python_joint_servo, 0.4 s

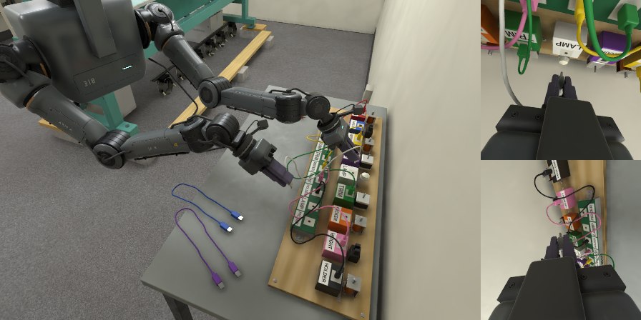R joints 43 -16 -26 70 9 -59 101, 739 91 187, 79 28 -54, -54 -6 -84, 12. L joints 57 -4 13 50 35 -54 151, 816 363 131, 67 24 -71, -33 94 1, 12. Torso joints 386. Base. Camera 979 -356 734, -48 54 -69, 75 67 0
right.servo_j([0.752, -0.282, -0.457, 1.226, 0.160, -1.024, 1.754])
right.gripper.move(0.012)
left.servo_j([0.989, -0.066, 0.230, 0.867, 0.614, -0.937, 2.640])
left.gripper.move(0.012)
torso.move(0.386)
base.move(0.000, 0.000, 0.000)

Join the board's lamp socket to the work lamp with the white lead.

right.servo_j([0.754, -0.283, -0.455, 1.224, 0.155, -1.026, 1.763])
right.gripper.move(0.000)
left.servo_j([1.012, -0.073, 0.311, 0.785, 0.589, -0.850, 2.617])
left.gripper.move(0.000)
